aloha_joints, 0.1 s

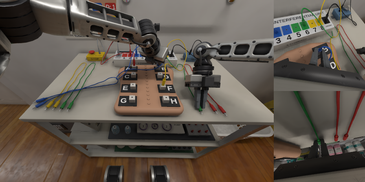R joints 104 44 -121 88 -53 101 39, 359 -255 16, -65 2 -76, -3 -100 0, 10. L joints 111 3 -116 78 -93 40 48, 571 -107 88, 53 -38 -76, -59 -81 0, 11. Torso joints 230. Base. Head 0 46. Camera 121 0 345, 70 0 -72, 0 -100 0
[1.942, 0.049, -2.018, 1.355, -1.623, 0.694, 0.833, 0.10, 1.823, 0.768, -2.110, 1.545, -0.920, 1.765, 0.680, 0.09, 0.230, 0.000, 0.000, 0.000, -0.001, 0.801]

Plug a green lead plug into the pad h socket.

[1.944, 0.048, -2.021, 1.358, -1.629, 0.696, 0.848, 0.23, 1.822, 0.767, -2.110, 1.544, -0.920, 1.765, 0.679, 0.00, 0.230, 0.000, 0.000, 0.000, -0.002, 0.800]
